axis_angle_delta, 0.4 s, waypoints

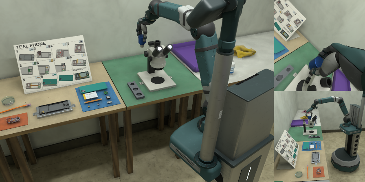R 673 -52 318, 2 3 -100, 99 -16 1, 36, tips 15 20 124, 21 72 125, 4 71 125. Base. Camera -525 818 947, 68 -47 -56, -58 -82 -2

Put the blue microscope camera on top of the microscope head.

position: -2.1 -7.3 4.0; rotation: -0.25 0.03 -0.97 5.6; gripper: 2.2; thumb: 0.2 1.8 -0.4; index: 0.0 -1.2 -0.2; middle: 0.1 -0.6 -0.1
base: 0.0 0.0 0.0
